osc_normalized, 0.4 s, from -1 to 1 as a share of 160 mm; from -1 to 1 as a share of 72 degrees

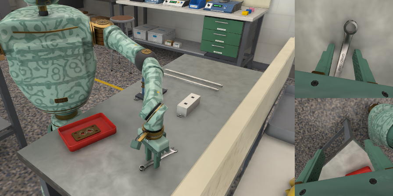R 450 -244 211, 0 0 -100, -100 -4 0, 74. L 641 291 12, 0 0 -100, -95 -32 0, 34. Base. Camera 1204 83 629, -81 27 -51, 32 95 0

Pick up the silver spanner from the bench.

[0.000, 0.000, 0.000, 0.000, 0.000, 0.000, -0.34, -0.002, 0.003, 0.000, 0.000, 0.000, 0.000, 0.99, 0.000, 0.000, 0.000]
